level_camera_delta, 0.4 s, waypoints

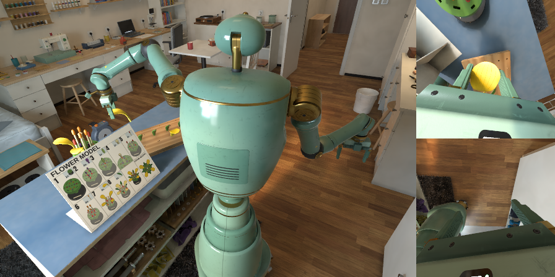R 687 834 974, 1 100 0, 95 -1 -30, 110. L -542 612 1160, 3 100 7, -12 -6 99, 55. Base. Camera 876, -3 57 82, 100 5 0

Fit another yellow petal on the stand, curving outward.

R500500500 L427474495509573512490 B500500500
